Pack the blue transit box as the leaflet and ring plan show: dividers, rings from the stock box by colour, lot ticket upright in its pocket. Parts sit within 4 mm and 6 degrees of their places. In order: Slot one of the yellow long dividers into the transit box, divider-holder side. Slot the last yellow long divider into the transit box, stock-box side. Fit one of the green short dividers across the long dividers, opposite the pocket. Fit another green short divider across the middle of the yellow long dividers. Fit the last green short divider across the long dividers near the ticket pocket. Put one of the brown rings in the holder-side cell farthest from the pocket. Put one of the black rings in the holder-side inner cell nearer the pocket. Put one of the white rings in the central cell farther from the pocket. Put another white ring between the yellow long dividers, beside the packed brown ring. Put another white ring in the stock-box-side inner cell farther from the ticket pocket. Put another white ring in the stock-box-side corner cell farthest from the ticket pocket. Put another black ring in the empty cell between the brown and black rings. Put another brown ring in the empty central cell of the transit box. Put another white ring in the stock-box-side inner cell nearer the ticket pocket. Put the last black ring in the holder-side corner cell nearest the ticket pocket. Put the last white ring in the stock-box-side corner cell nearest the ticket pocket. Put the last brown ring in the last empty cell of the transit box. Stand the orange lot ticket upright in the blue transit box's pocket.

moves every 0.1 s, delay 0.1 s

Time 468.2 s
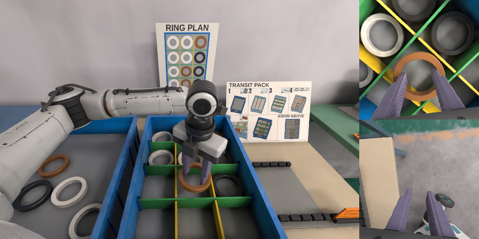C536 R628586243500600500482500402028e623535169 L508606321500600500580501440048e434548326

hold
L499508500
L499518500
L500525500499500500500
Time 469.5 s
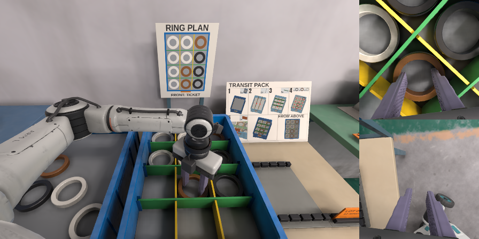C536 R628586243500600500482500402028e623535169 L508621321500600500580500439048e433555324

hold
L500500500500500500490
hold
hold
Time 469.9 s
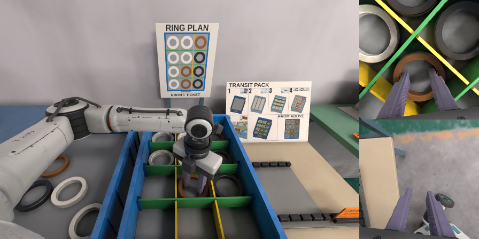C536 R628586243500600500482500402028e623535169 L508621321500600500579500439038e433555324

hold
L500498500
L500489500
L499478500
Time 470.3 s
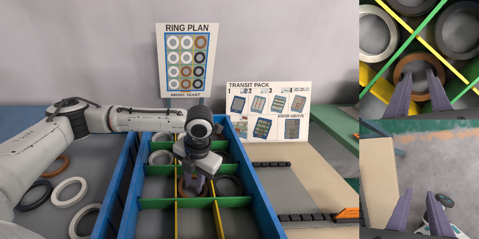C536 R628586243500600500482500402028e623535169 L508620321500600500579500439028e433555324

L497471500
L492469500
L479473500e480486499
L466478499e467485496
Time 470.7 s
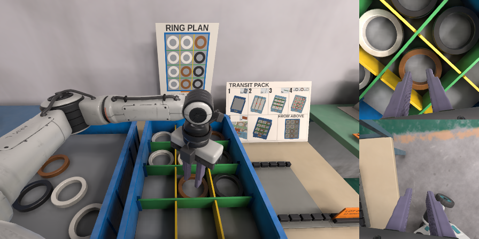C536 R628586243500600500482500402028e622535169 L506609321500600500579500439028e432550325

L457480499
L454481498
L452481498
L451483499
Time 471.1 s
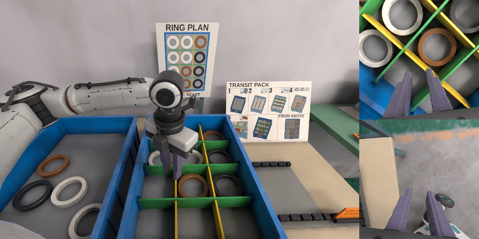C536 R628586243500600500482500402028e623535169 L489599320500600500579500439028e415544321

L450486499
L450490499
L449494498
L449499498
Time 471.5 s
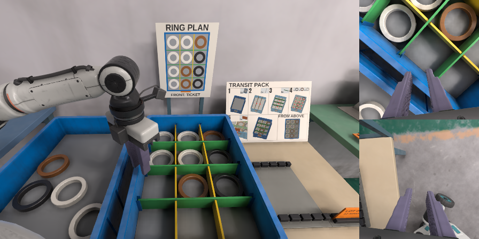C536 R628586243500600500482500402028e623535169 L467593320500600500579500439028e394541310

L449505499
L450510499
L451515498
L453519498
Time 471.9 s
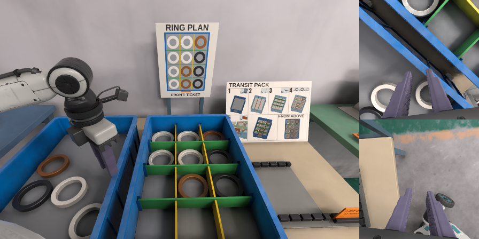C536 R628586243500600500482500402028e623535169 L445595319500600500579500439028e376538290

L454523499
L455525499e485491457
L457525499e489494462
L460523499500500500500
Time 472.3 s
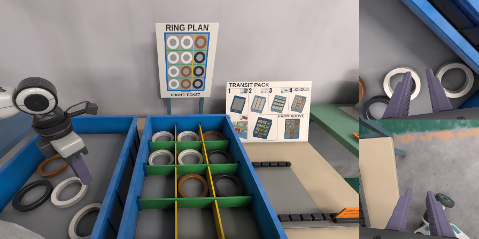C536 R628586243500600500482500402028e623535169 L425604318500600500579500439028e367534270

L468519499
L478513499
L489506500
L497502500
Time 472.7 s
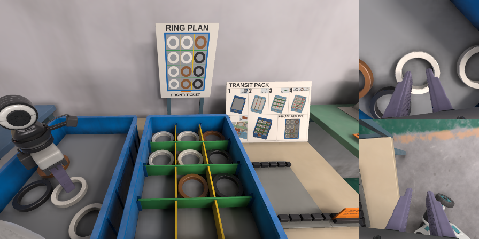C536 R628586243500600500482500402028e623535169 L411613317501600499579499439028e365532259

hold
hold
L501507500
L501514500
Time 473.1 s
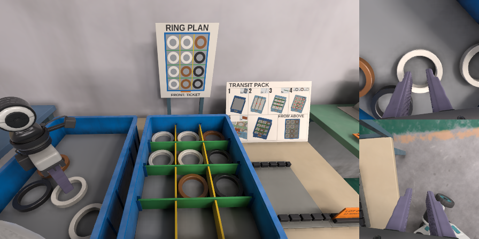C536 R628586243500600500482500402028e623535169 L410613317500600500579500439028e365531259

L501516500
L501514500
L501508500501499500500
L500503499
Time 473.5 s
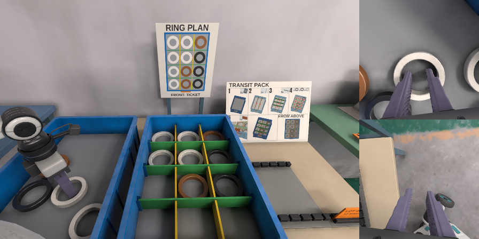C536 R628586243500600500482500402028e623535169 L410620317500600500579500439028e365531261

hold
hold
L500500501500501500523
hold
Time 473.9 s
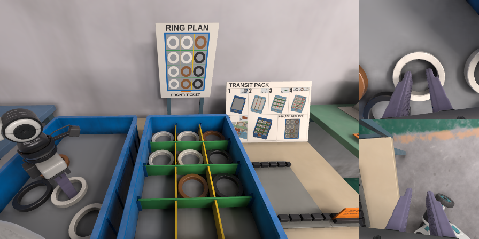C536 R628586243500600500482500402028e623535169 L410620317500600500580500440028e365531261

hold
hold
hold
hold
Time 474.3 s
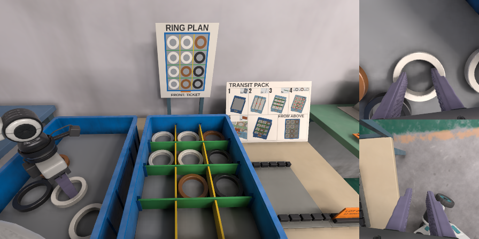C536 R628586243500600500482500402028e623535170 L410620317500600500579500439048e365531261

L500498500
L501489500
L505480500
L516473500
L526470501e503508516
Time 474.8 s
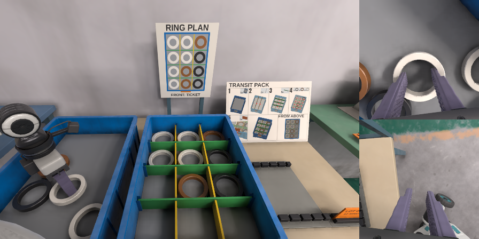C536 R628586243500600500482500402028e623535169 L411617317500600500579500439048e365531260

L533468501e504510523
R500500500 L537469501e507511531
L540472501
L543475502
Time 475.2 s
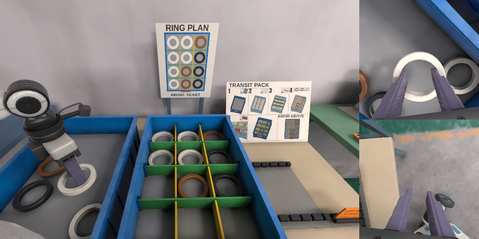C536 R628586243500600500482500402028e623535170 L425603318500600500579500439048e367535270

L546481502
L547486502
L548491502
L550495502
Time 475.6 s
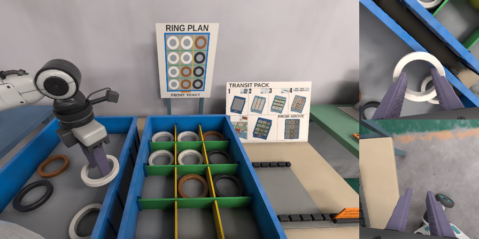C536 R628586243500600500482500402028e623535169 L444594319500600500579501439048e376538290

L550498501
L550499502
L547501502
L544502501
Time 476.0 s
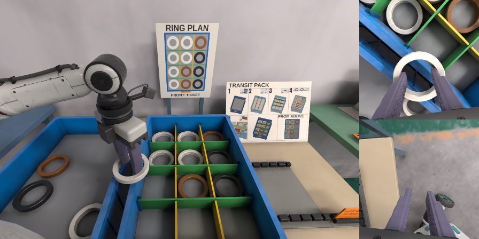C536 R628586243500600500482500402028e623535169 L466593320499600500579500439048e394541310

L531507501
L518510501
L507507500
L502502500
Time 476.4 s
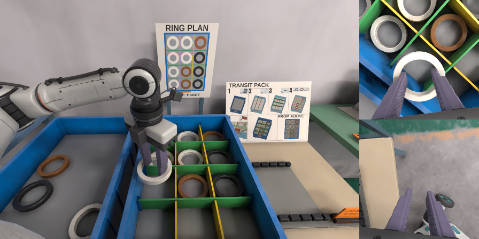C536 R628586243500600500482500402028e622535169 L480595320499600500579500439048e407544318

hold
hold
hold
L500509500
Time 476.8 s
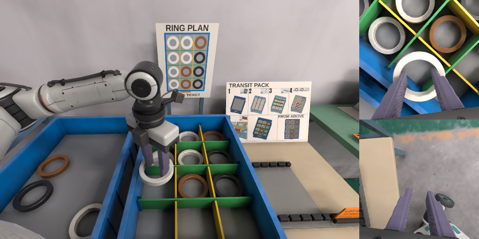C536 R628586243500600500482500402028e623535169 L481596320500600500579500439048e407544318

L500520500
L499529500
L499534499
L500536499
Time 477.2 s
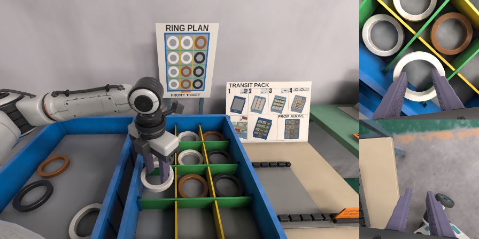C536 R628586243500600500482500402028e623535169 L480606320500600500579500439048e406547318

L500534500e496510497
L500528500e498507498
L500519500501499500500e499505499
L501509500
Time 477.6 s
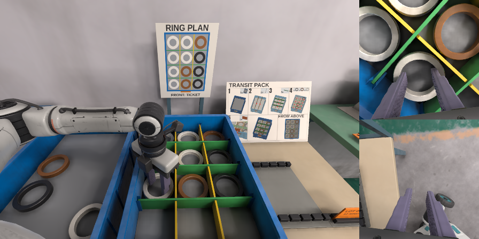C536 R628586243500600500482500402028e623535169 L480619320500600500579500439048e405552316

hold
L500501500
hold
L500501500500500500490
L500501500500500500490
L500501500500500500490
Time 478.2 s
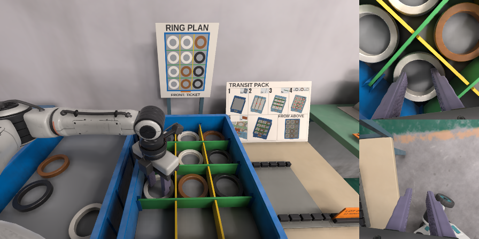C536 R628586243500600500482500402028e623535170 L480621320500600500580500440048e406552316

L500500500500500500490
L500499500500500500490
hold
hold
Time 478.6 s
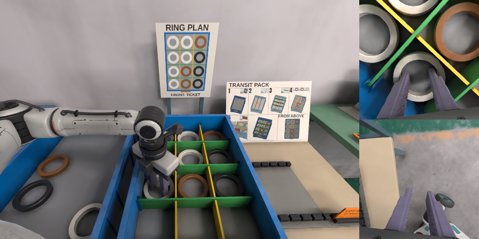C536 R628586243500600500482500402028e623535170 L480621320500600500580500440038e406552316

hold
L500498500
L500489500
L500477500
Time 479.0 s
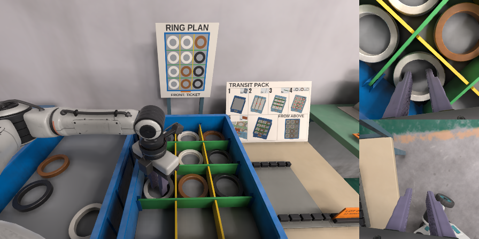C536 R628586243500600500482500402028e623535170 L480620320500600500580500440028e406552316

L499464500
L497455500
L488455499500500500500
L477461498
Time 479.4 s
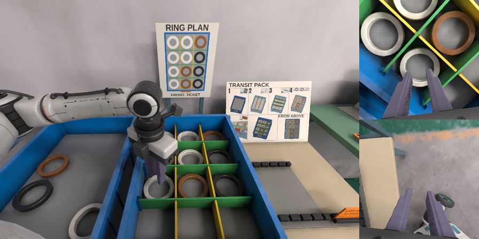C536 R628586243500600500482500402028e623535170 L479603320500600501580500440028e405547317

L464473498
L454484498
L449493497
L448498496
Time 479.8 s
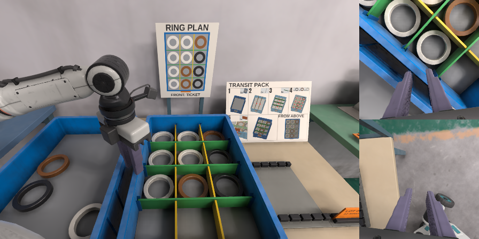C536 R628586243500600500482500402028e623535169 L465593319501600501580500440028e392542309

L448501497
L449503497
L448506497
L449508497e476492448
